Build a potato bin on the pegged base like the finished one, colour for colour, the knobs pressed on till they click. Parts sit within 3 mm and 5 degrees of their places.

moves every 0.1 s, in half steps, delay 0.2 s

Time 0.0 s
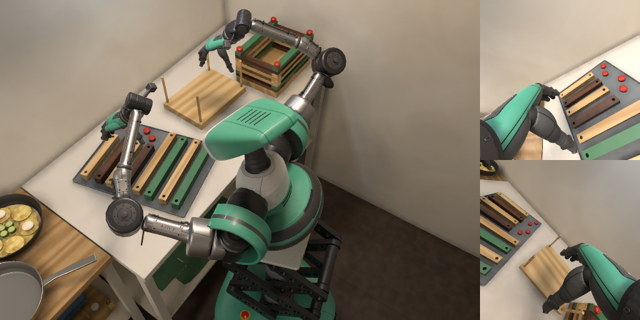C551 R471741556500600500407500536096t515488623i521606624m504606625r487607622l472604602e571728541 L398752481500600501593500464096t515512623i521394624m504394625r487393622l472396602e418734392

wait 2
Ri501500500r500489501l500498501
Ri502500500m501500500r500458494l502476507
Rm502500500r502436467l506446496
Rm502500500r503448447l507438468
Ri501500500r502476454l504461454
Rr501496475l502487462
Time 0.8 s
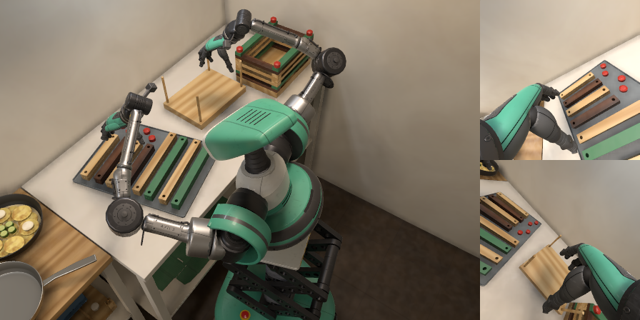C551 R471741556500600500407500536096t515488623i523605624m505606625r488565615l474579609e571728541 L398752481500600501593500464096t515512623i521394624m504394625r487393622l472396602e418734392

Rr500500493l500501484
Ri500498501r500500496l501500495
R511500502t500506501i500491501m500494500l501500497 L504500487500496500500
R532502507t500511501i500486501m500488500 L507500468500492500500
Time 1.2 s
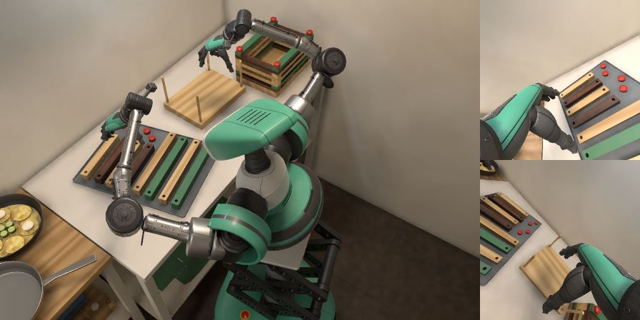C551 R471741556500600500407500536096t515488623i524605624m506606625r490540568l478539562e571728541 L398752481500600501593500464096t515512623i521394624m504394625r487393622l472396602e418734392

R556502513t500511501i500488500m500488500l500500499 L512498438500486500500
R580502519t500512500i500490499m500488500 L519498410500478500500e505488429
R595502521t500513500i500489500m500488500 L523498388500472500500e518466403
R600502523t500513500i500488500m500488500 L525498377499470499500e531456391
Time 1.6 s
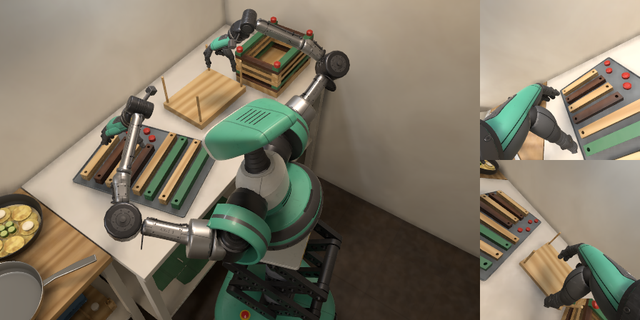C551 R479741558500600500407500536079t515499624i523591625m506595625r490540566l479539560e579732536 L400752472500600501596500472096t515512623i521394624m504394625r487393622l472396602e418733382

R599504525t500513500i500488500m500488500 L526500373499470499500e541462392
R598504526t500511500i500495500m500489500 L526500373497470500500e548472393
R596506525t500503500i500496500m500495500e527550473 L523500378497470500500e552482404
R593504525t500502500m500496500e522548479 L522498386499470499500e548494414
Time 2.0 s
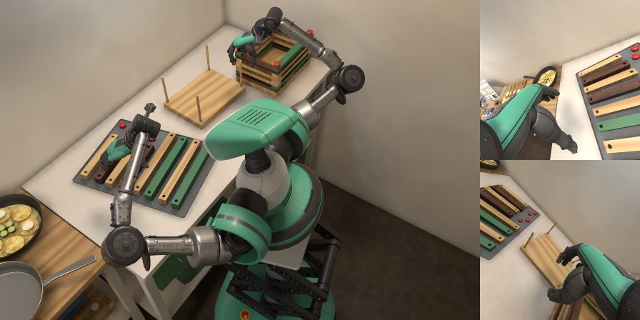C551 R500742564499600500407499536050t515514624i523577625m506580625r490540566l478539560e589740525 L405752446499600501600501493096t515512623i521394624m504394625r487393622l472396602e426726359

R578504521t500499500i500499500m500499500e513538485 L519498407497476497500e543500431
R557502514t500509499i500496500m500495499r500500499l500500499e506532497 L514500434497484497500e533502454
R532502510t500502500i500499500m500499500r500500501l501500500e500524506 L505500464499492499500e517504475
Rt500507499i500496499m500496499r500500499l501500499 L501498487
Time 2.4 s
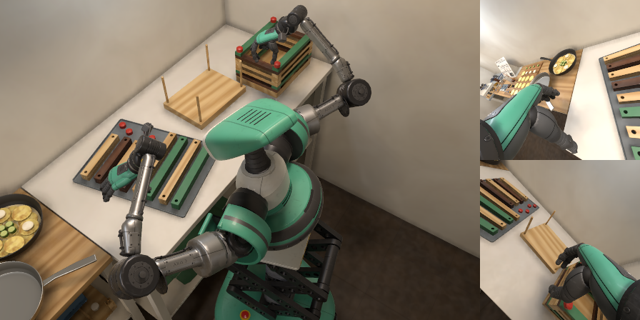C551 R517743568499600500407499536043t515517624i523575625m506575625r490540566l478539560e593747522 L410752426499600501599501511096t515512623i521394624m504394625r487393622l472396602e434725346

Rt500498500i500501500m500502500r500500501l501500500
hold
R501498499500500500500
hold
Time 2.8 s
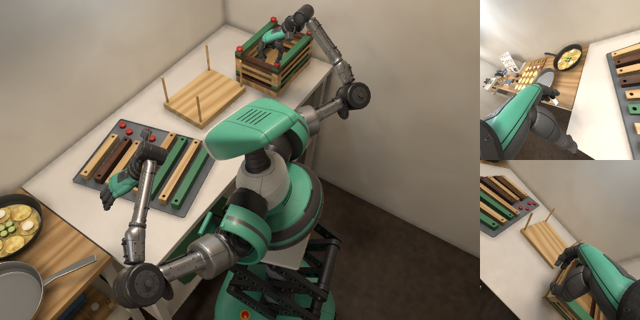C551 R521743570500600500407500536036t515522624i523572625m506573625r490540566l479539559e592750523 L411752421500600500599500515096t515512623i521394624m504394625r487393622l472396602e436726342

R500500500
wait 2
L500500500
R493500502
R482502502499498499500e490500518
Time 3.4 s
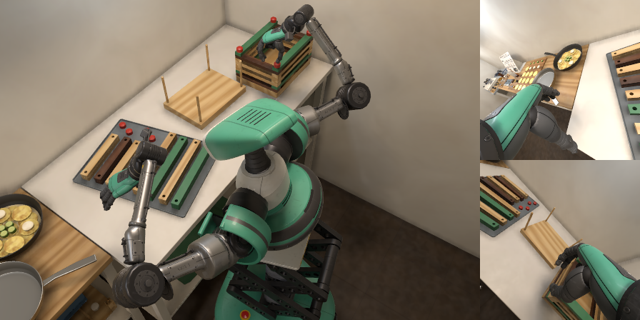C551 R521743570500600500407500536039t515520624i523574625m506575625r490540566l479539559e593750523 L411752421500600500599500515096t515512623i521394624m504394625r487393622l472396602e436726342

R469504504497498497500e482502532
R456504506497498494500e475504542
R445506507498500493500e466498550
R432508503498500493500e458500556
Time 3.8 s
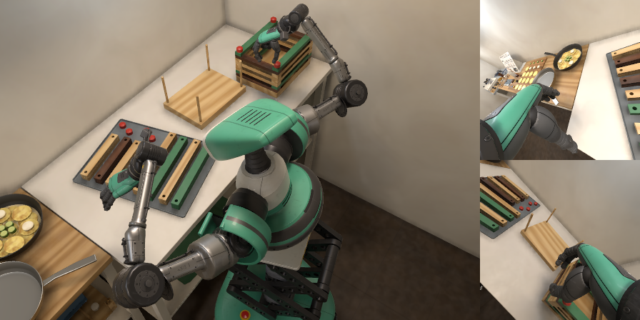C551 R515744570502600498406502535039t515520624i523574625m506575625r490540566l479539559e589750529 L411752421500600500599500515096t515512623i521394624m504394625r487393622l472396602e436726342

R422508500498498493500e451502561
R412508496498498493500e438500565
R403508491500500494500e427500566
R394508483500500494500e417500565
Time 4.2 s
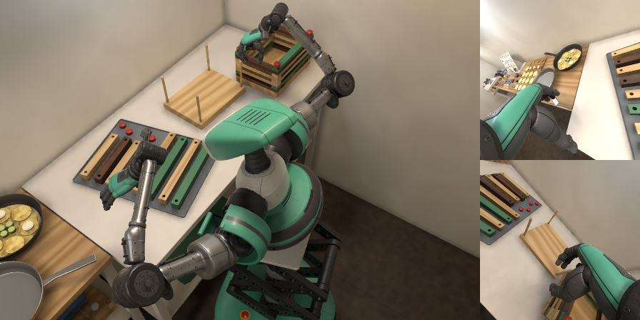C551 R499746570507600497406508534039t515520624i523574625m506575625r490540566l479539559e578750542 L411752421500600500599500515096t515512623i521394624m504394625r487393622l472396602e436726342

R390506473503500494500e410502561
R388506463e402500555
R387506455504500498500e398502545
R388504448504500501500e394500537
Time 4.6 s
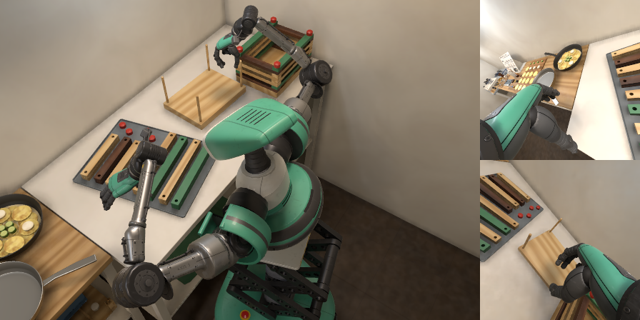C551 R476748565511599497407512534039t515520624i523574625m506575625r490540566l479539559e558750555 L411752421500600500599500515096t515512623i521394624m504394625r487393622l472396602e436726342

R391504439503502503500e392500527
R397502432503502506500e393502517
R406500426503500506500e397504510
R415498424502500507500e400504501
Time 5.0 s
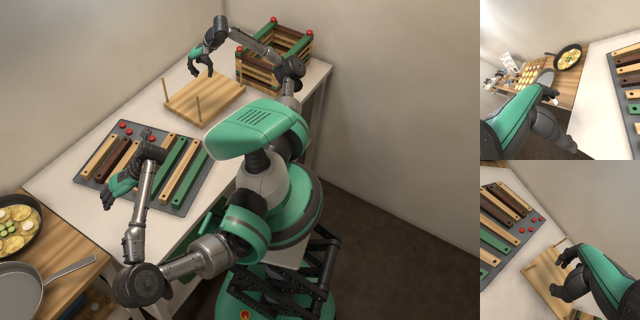C551 R455749554511599499407510535039t515520624i523574625m506575625r490540566l479539559e540750561 L410752421500600500599500515096t515512623i521394624m504394625r487393622l472396602e436726342

R427496426502500507500e411504495
R438498428500500508500e419502489
R447498433500500508500e433504488
R457498443500500508500e443502486
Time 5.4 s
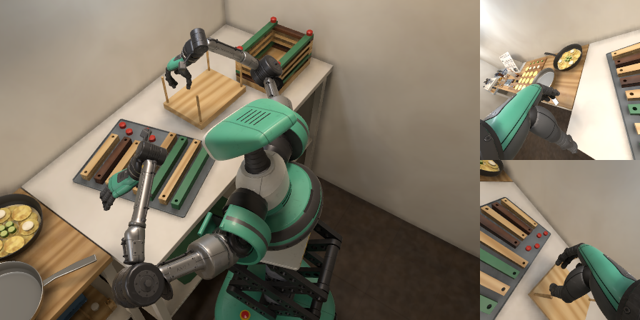C551 R436748536505600500407505535039t515520624i523574625m506575625r490540566l479539559e514751560 L410752421500600500599500515096t515512623i521394624m504394625r487393622l472396602e436726342

R469496453e457500488
R478498464499500504500e468502490
R488498478
R495498490
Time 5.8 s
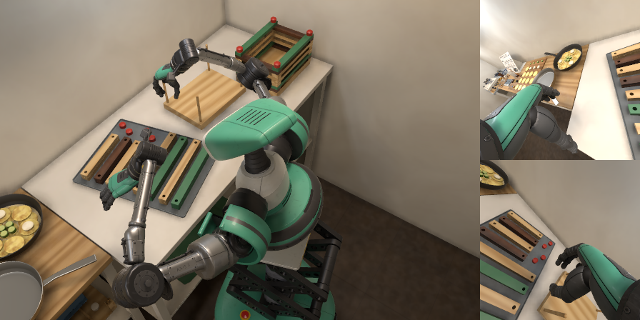C551 R429748526501600501406501535039t515520624i523574625m506575625r490540566l479539559e505751558 L410752421500600500599500515096t515512623i521394624m504394625r487393622l472396602e436726342

hold
hold
R499510486e504496501
R497522468e504490501
